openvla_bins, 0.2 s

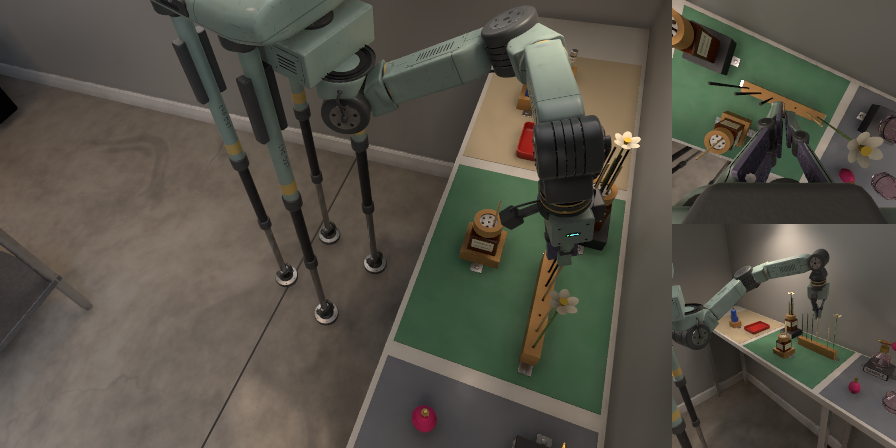R 359 47 737, 35 56 75, -2 81 -59, 2. Base. Camera 868, -12 -58 -81

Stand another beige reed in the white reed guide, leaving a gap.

119 106 117 129 134 135 0 128 128 128
